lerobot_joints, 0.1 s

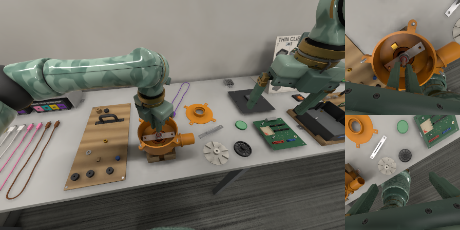R joints 133 60 -103 119 151 -118 109, 418 -268 1058, 0 0 -100, -17 -98 0, 110. L joints 101 23 -88 108 128 -113 84, 442 54 940, 0 1 -100, -62 -78 -1, 12. Torso joints 258. Base. Head 0 48. Camera 179 -1 1290, 67 0 -74, 0 -100 0
{"right_j1.pos": 133.2, "right_j2.pos": 59.6, "right_j3.pos": -102.6, "right_j4.pos": 119.0, "right_j5.pos": 151.2, "right_j6.pos": -118.1, "right_j7.pos": 108.6, "right_grip.pos": 100, "left_j1.pos": 100.9, "left_j2.pos": 23.1, "left_j3.pos": -87.5, "left_j4.pos": 108.2, "left_j5.pos": 127.6, "left_j6.pos": -113.3, "left_j7.pos": 84.0, "left_grip.pos": 11, "t1.pos": 257.6, "forward.pos": 0.0, "left.pos": 0.0, "turn_left.pos": 0.0, "pan.pos": 0.0, "tilt.pos": 47.9}

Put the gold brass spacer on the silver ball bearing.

{"right_j1.pos": 133.1, "right_j2.pos": 59.5, "right_j3.pos": -102.6, "right_j4.pos": 119.0, "right_j5.pos": 151.1, "right_j6.pos": -118.0, "right_j7.pos": 108.6, "right_grip.pos": 100, "left_j1.pos": 102.8, "left_j2.pos": 28.4, "left_j3.pos": -85.5, "left_j4.pos": 110.6, "left_j5.pos": 131.6, "left_j6.pos": -115.6, "left_j7.pos": 82.4, "left_grip.pos": 14, "t1.pos": 257.8, "forward.pos": 0.0, "left.pos": 0.0, "turn_left.pos": 0.0, "pan.pos": -0.1, "tilt.pos": 47.9}
